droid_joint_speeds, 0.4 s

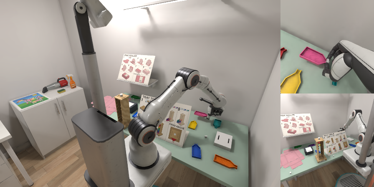R joints 19 46 83 42 30 -66, 784 -135 846, -1 16 -99, 100 3 0, 2, tips 24 49 154, 26 83 156, 9 61 95, -14 57 86, -30 57 78. Torso joints 527. Base. Camera -324 -359 1561, 66 62 -42, 66 -75 -5

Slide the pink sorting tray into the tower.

[-0.03, -0.51, 0.27, -0.38, 0.19, 0.34, 1.00, 0.002, 0.010, -0.006, 0.000, -0.008, -0.006, 0.000, 0.003, -0.012, 0.000, 0.001, -0.010, -0.002, 0.004, -0.010, 0.000, 0.000, 0.000, 0.000]
